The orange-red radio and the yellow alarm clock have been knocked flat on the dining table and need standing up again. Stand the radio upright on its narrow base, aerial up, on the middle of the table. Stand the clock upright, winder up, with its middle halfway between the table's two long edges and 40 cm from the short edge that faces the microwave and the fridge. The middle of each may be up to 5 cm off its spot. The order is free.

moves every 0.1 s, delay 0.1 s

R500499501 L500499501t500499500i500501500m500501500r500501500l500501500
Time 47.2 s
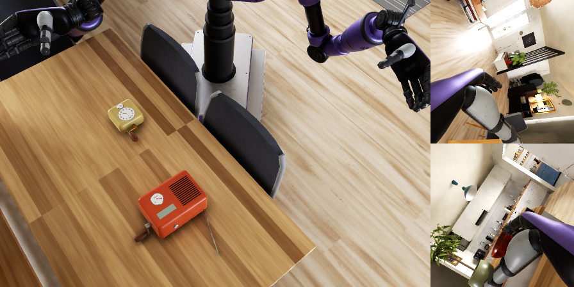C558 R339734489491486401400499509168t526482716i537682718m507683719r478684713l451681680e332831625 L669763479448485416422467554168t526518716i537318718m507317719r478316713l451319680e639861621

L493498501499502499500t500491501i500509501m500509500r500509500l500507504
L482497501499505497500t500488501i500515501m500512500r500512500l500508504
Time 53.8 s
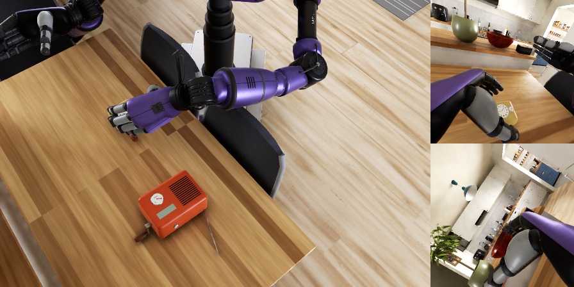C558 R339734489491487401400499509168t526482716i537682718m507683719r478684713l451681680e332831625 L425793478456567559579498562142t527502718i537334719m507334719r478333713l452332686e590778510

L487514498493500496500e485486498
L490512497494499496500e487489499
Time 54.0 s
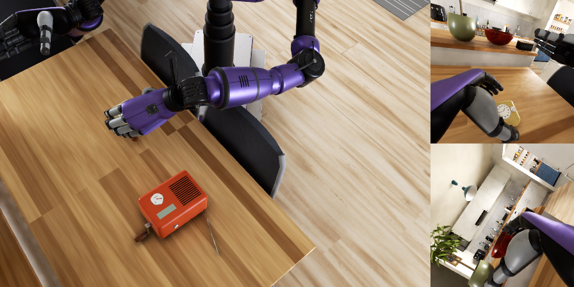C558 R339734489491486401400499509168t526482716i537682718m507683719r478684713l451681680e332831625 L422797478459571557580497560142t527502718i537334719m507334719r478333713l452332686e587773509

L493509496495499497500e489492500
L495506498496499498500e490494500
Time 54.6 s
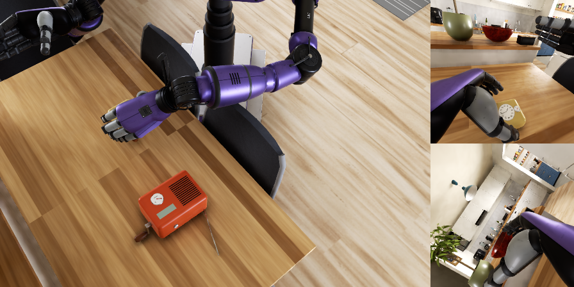C558 R339734489491486401400499509168t526482716i537682718m507683719r478684713l451681680e332831625 L419802476463576553580497560142t527502718i537334719m507334719r478333713l452332686e583767508

hold
hold
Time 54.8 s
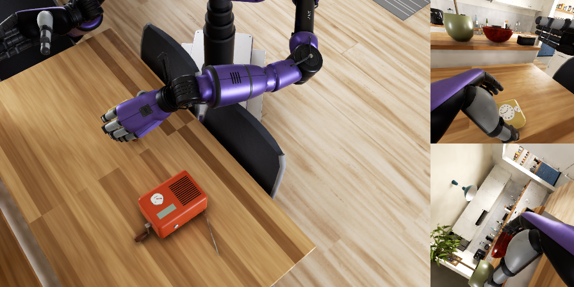C558 R339734489491486401400499509168t526482716i537682718m507683719r478684713l451681680e332831625 L419802476462576552579498561142t527502718i537334719m507334719r478333713l452332686e583767508

hold
hold
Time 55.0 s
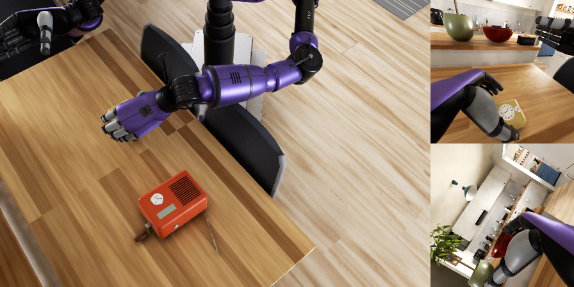C558 R339734489491486401400499509168t526482716i537682718m507683719r478684713l451681680e332831625 L419802476462576552579498561142t527502718i537334719m507334719r478333713l452332686e583767508

L500499502
hold
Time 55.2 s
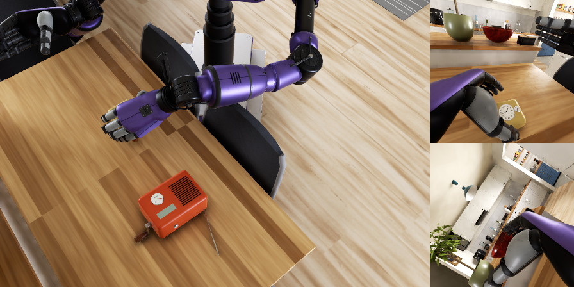C558 R339734489491486401400499509168t526482716i537682718m507683719r478684713l451681680e332831625 L419802476462576552579498561142t527502718i537334719m507334719r478333713l452332686e583767508

L501499502
hold
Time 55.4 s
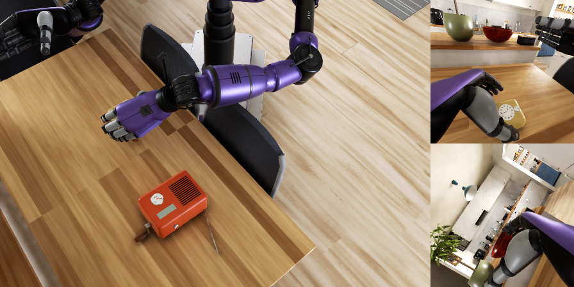C558 R339734489491486401400499509168t526482716i537682718m507683719r478684713l451681680e332831625 L419802476462576552579498561142t527502718i537334719m507334719r478333713l452332686e583767508

hold
L498506504t500498500i500501500m500502500r500502500l500503502
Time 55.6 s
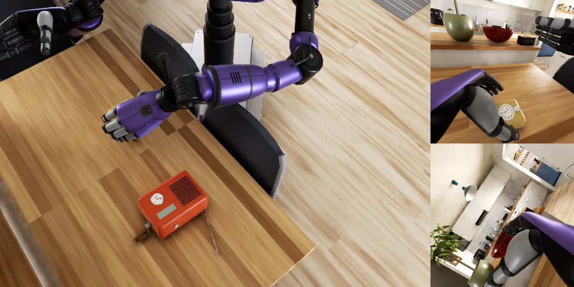C558 R339734489491486401400499509168t526482716i537682718m507683719r478684713l451681680e332831625 L419802476462576552579498561142t527502718i537334719m507334719r478333713l452332686e584767507

L496513506t500497500m500501500r500504500
L495519509t500489501i500505501m500503500
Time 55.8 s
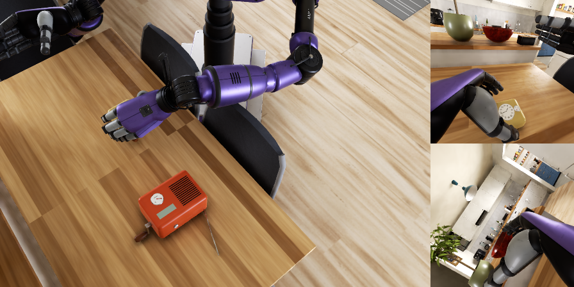C558 R339734489491486401400499509168t526482716i537682718m507683719r478684713l451681680e332831625 L419804476462577552579498561140t527501718i537334719m507335719r478334713l452333687e584768508

L495520509t500498500i500501500m500501500l499500500
L496517509500500500500t500491501i500505500m500504500l499500500
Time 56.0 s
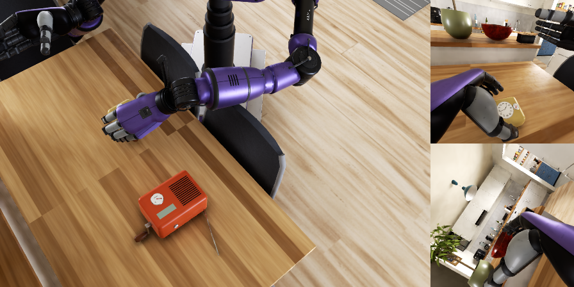C558 R339734489491487401400499509168t526482716i537682718m507683719r478684713l451681680e332831625 L417808478463576552579497561133t527495718i537337720m507336719r478337713l452335688e583770508

L496514508t499503499i500500499m500502500
L497512507l500499499e492508503
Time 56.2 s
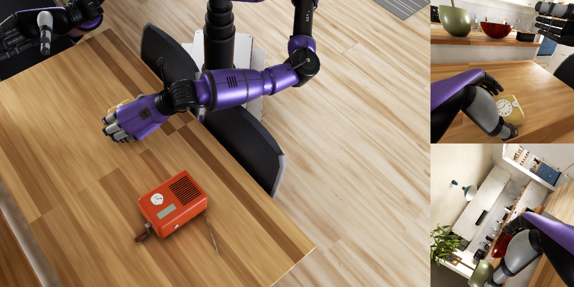C558 R339734489491487401400499509168t526482716i537682718m507683719r478684713l451681680e332831625 L416812480463576553580497561128t527493718i537339720m507338719r478337713l452337689e583773509

L497511506i500499500l500498499
L498507504t500502500
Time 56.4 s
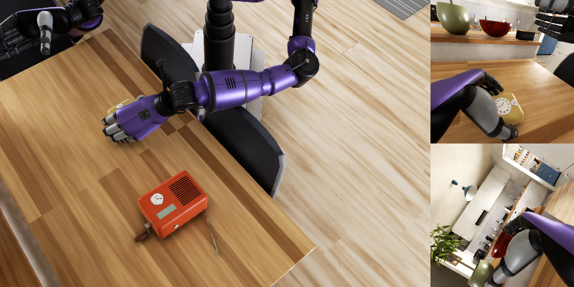C558 R339734489491487401400499509168t526482716i537682718m507683719r478684713l451681680e332831625 L416815481463576553580497560133t526497717i537338719m507338719r478337713l452339689e582774509

L499506504
hold
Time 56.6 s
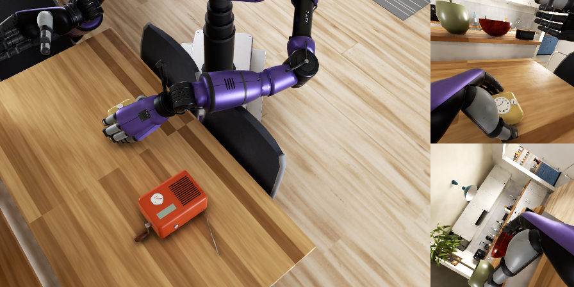C558 R339734489491487401400499509168t526482716i537682718m507683719r478684713l451681680e332831625 L415817481462576553580497561134t526498717i537338719m507338719r478337713l453339689e582775509

hold
L500501502
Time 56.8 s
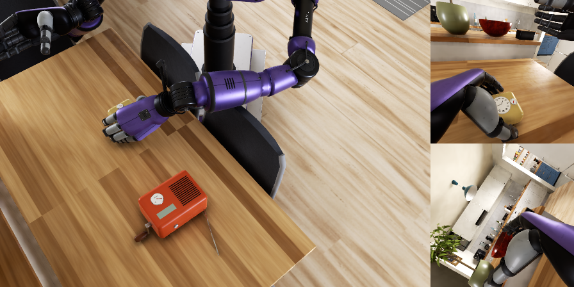C558 R339734489491486401400499509168t526482716i537682718m507683719r478684713l451681680e332831625 L415817482462577552579498561134t526498718i537338719m507338719r479337713l453339689e582775509

Lt500495500i500504500m500504500r499505500l499506502
Lt500488500i500512500m500512500r499513500l499513502
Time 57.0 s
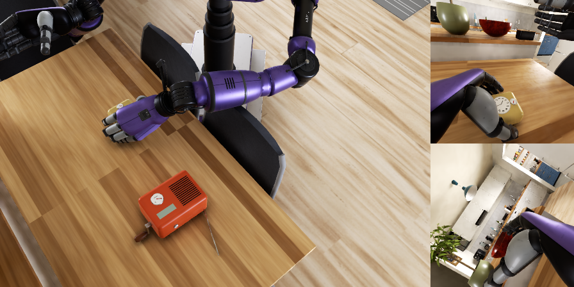C558 R339734489491486401400499509168t526482716i537682718m507683719r478684713l451681680e332831625 L415817482462577552579498561134t526498718i537338719m507338719r479337712l453339689e583775509

Lt500488500i500512500m500512500l499512501
Lt500488500i500512500m500512500r500513500l500508499
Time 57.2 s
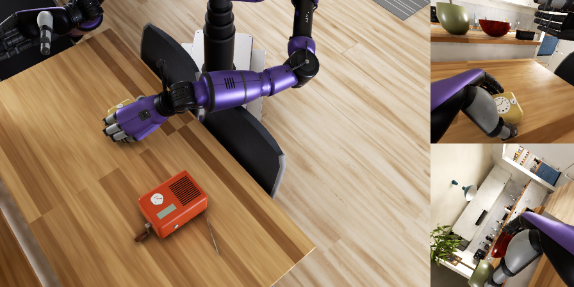C558 R339734489491487401400499509168t526482716i537682718m507683719r478684713l451681680e332831625 L415817482462577552579498561117t526490718i537347720m507347719r479345712l452351692e583775509

Lt500489500i500512500m500512500r500513500l500508499
Lt500501500i501500500m499500500r500506500l500499500
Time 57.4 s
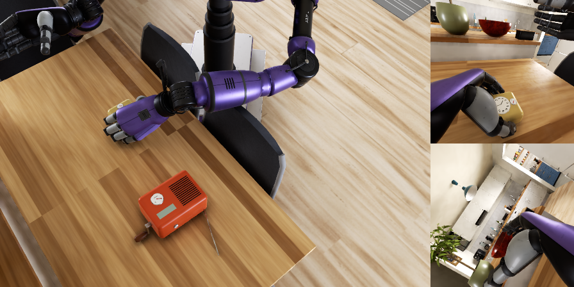C558 R339734489491486401400499509168t526482716i537682718m507683719r478684713l451681680e332831625 L415817482462577552580498561107t526485718i537352720m507352719r479352712l452356691e582775509

Lt500492500i500502500m500500499r499500500l500495500
Lt501480499i500506499m500502499r499500500
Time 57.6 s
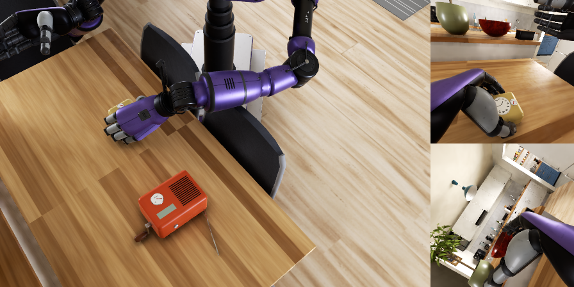C558 R339734489491486401400499509168t526482716i537682718m507683719r478684713l451681680e332831625 L415817482462577552580498560108t526487718i537353720m507353719r479354712l452355691e582775509

Lt501473498i499511499m500506499r499501500
L500496500i499512500
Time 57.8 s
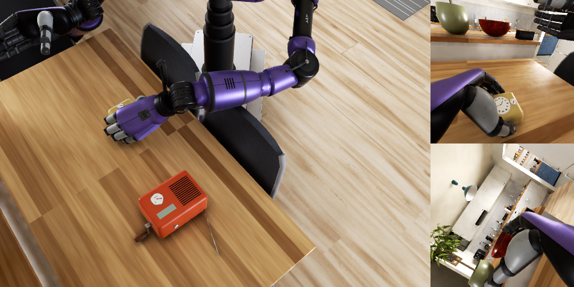C558 R339734489491486401400499509168t526482716i537682718m507683719r478684713l451681680e332831625 L415817482462577552580498561105t526484718i537353719m507352719r479353712l452352691e582775509

L500491500t501473498i500515499m500509499r500502501l500503500
L500482500
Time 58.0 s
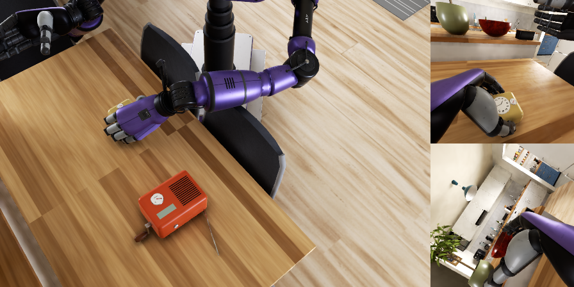C558 R339734489491487401400499509168t526482716i537682718m507683719r478684713l451681680e332831625 L415817482462577552579498561105t526483717i536352719m506352719r478353712l452353691e583775509

L500474501
L501472501
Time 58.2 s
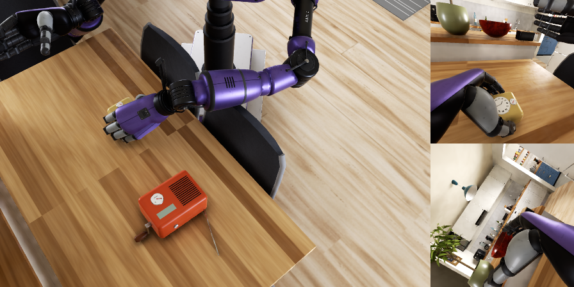C558 R339734489491486401400499509168t526482716i537682718m507683719r478684713l451681680e332831625 L415813482462576553579497561104t526483717i537353719m507353719r478353713l452355691e582774509

L501478501
L501488501
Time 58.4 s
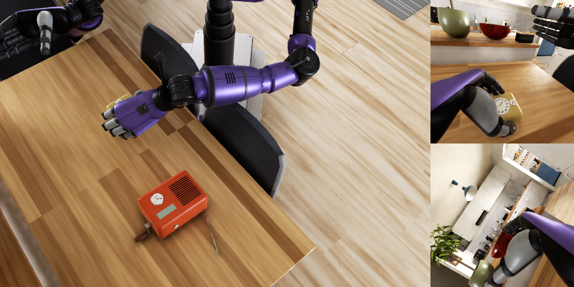C558 R339734489491486401400499509168t526482716i537682718m507683719r478684713l451681680e332831625 L415807482462576552579497561104t525483717i537353719m507353719r478353713l452355691e582771509

hold
hold
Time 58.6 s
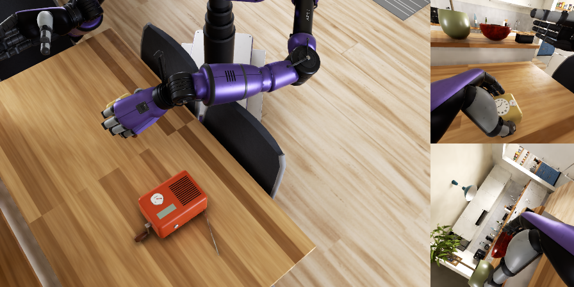C558 R339734489491486401400499509168t526482716i537682718m507683719r478684713l451681680e332831625 L415806482463577552579497561104t525483717i537353719m507353719r478353713l452355691e582770508

L500497501
hold
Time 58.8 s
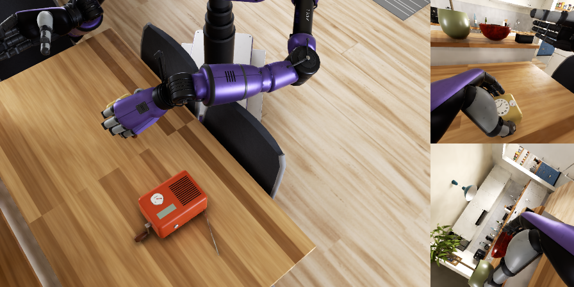C558 R339734489491487401400499509168t526482716i537682718m507683719r478684713l451681680e332831625 L415806482463576552579497561104t525483717i537353719m507353719r478353713l452355691e582770508

hold
L498497502497502500500
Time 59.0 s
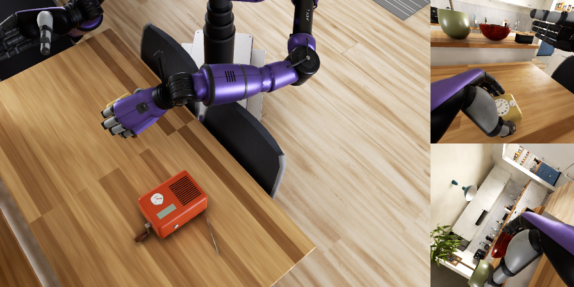C558 R339734489491486401400499509168t526482716i537682718m507683719r478684713l451681680e332831625 L415806482463576553580497561104t525483717i537353719m507353719r478353713l452355691e582770508

L494496502493505501500
L491495504489507501500e485497501
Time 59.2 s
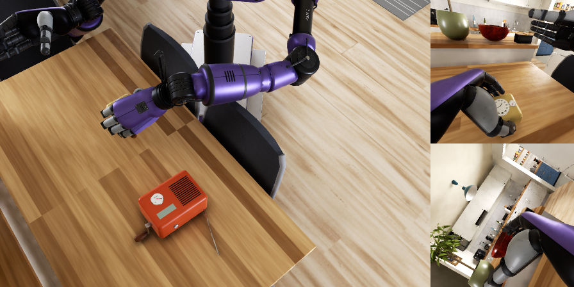C558 R339734489491487401400499509168t526482716i537682718m507683719r478684713l451681680e332831625 L414806482464578551581499559104t525483717i537353719m507353719r478353713l452355691e581770508

L490495504488507501500e484495501
L489495505486508501500t503473498i499515500
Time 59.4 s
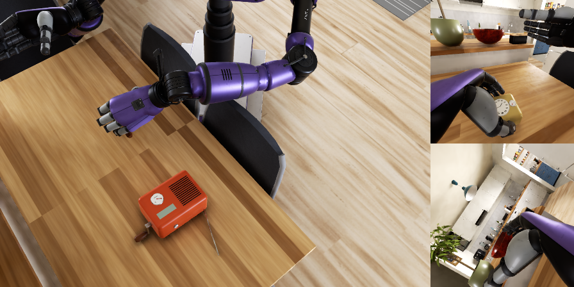C558 R339734489491487401400499509168t526482716i537682718m507683719r478684713l451681680e332831625 L412806482466582547584505554104t525483717i537353719m507353719r478353713l452355691e579769508

L489495505485509501500
L488495506485509502500
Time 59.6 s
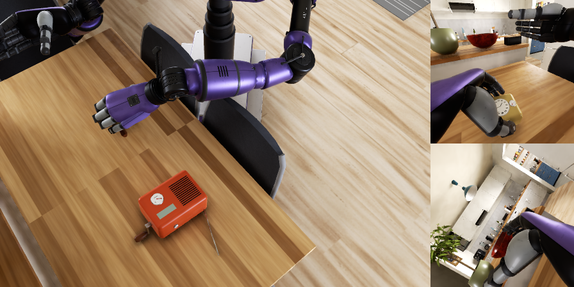C558 R339734489491486401400499509168t526482716i537682718m507683719r478684713l451681680e332831625 L410805482468586540588510547104t526483718i537353719m506353719r478353713l452355691e577767508

L487495505485509502500
L488495505485510502500
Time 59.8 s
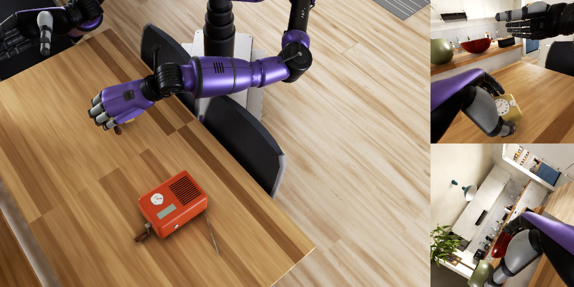C558 R339734489491487401400499509168t526482716i537682718m507683719r478684713l451681680e332831625 L407805483470590532591516539104t526483718i537353720m506353719r478353713l452355691e574766509

L488495506485510502500e486499503
L488495506484509502500e489492501
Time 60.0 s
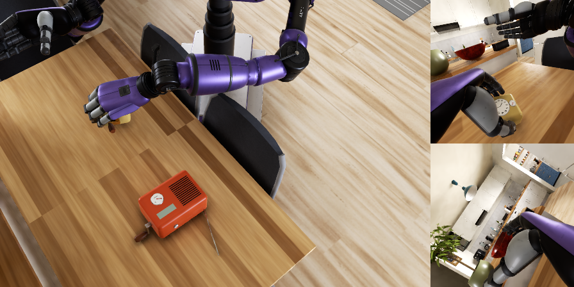C558 R339734489491487401400499509168t526482716i537682718m507683719r478684713l451681680e332831625 L404805483471593524593521529104t526483718i537353720m506353719r478353713l452355691e571765509

L489495505484509502500e491486500
L489495506485509502500e492484500
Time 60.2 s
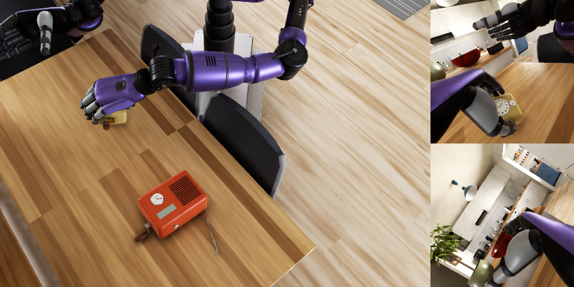C558 R339734489491486401400499509168t526482716i537682718m507683719r478684713l451681680e332831625 L402805483472595515595525520104t527483718i536353720m506353719r478354713l452355691e570762509

L489495506486509502500e490483500
L489496506485509502500e491486501
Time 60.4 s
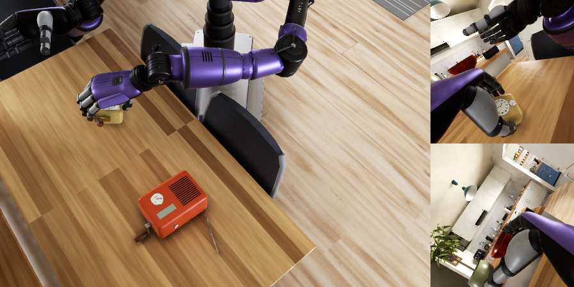C558 R339734489491486401400499509168t526482716i537682718m507683719r478684713l451681680e332831625 L399804484472596506596527510104t527483718i536353720m506353719r478354713l452355691e568757508

L489496505485509503500e491489501
L489497506485510503500e491496502
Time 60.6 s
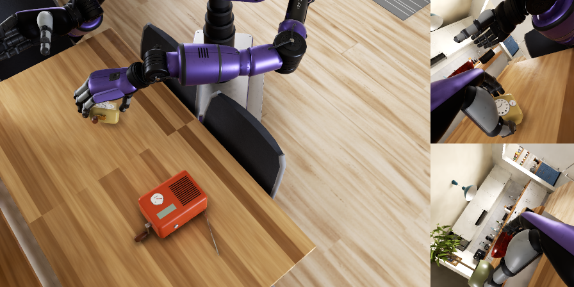C558 R339734489491486401400499509168t526482716i537682718m507683719r478684713l451681680e332831625 L396804484471596497596529499104t527483718i536353720m506353719r478354713l452355691e567752508

L490498505485510502500
L490500505485509502500
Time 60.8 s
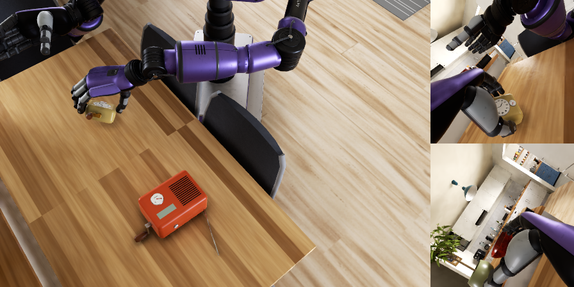C558 R339734489491486401400499509168t526482716i537682718m507683719r478684713l451681680e332831625 L394804484469594489595530488104t527483718i536353720m506353719r478354713l452355691e566749508

L490500506485509502500
L490501507485510502500
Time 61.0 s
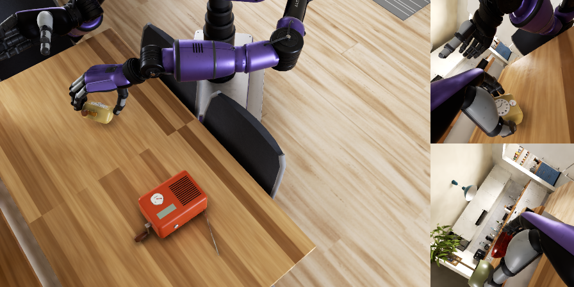C558 R339734489491486401400499509168t526482716i537682718m507683719r478684713l451681680e332831625 L391805484467592480593529478104t527483718i536353720m506353719r478354713l452355691e564749509

L489501506486510502500t499473498r500502499
L490502505486509502500e490510503
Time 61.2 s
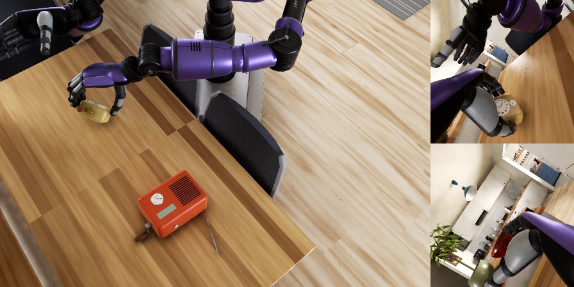C558 R339734489491487401400499509168t526482716i537682718m507683719r478684713l451681680e332831625 L389805485464589473591527468104t528483718i536353720m506353719r478354713l452355691e563750509

L490501504485509502500
L490501506485510502500
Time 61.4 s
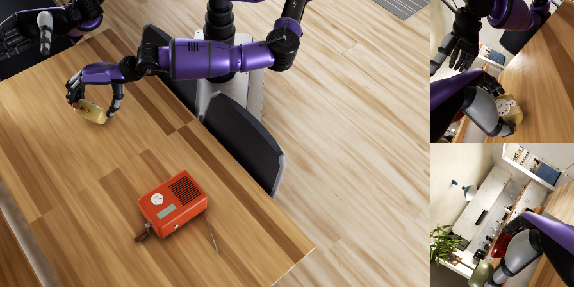C558 R339734489491487401400499509168t526482716i537682718m507683719r478684713l451681680e332831625 L386806485461585466588524459104t527483718i537353720m506353719r478354712l452355691e561750510

L490502506485510501500
L490502505485509502500
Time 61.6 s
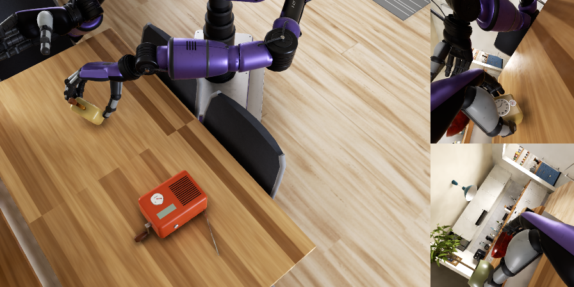C558 R339734489491487401400499509168t526482716i537682718m507683719r478684713l451681680e332831625 L383806486457581460584519449104t527483718i537353720m507353719r478354712l452355691e560751510

L490502505485509502500
L492502505485509502500
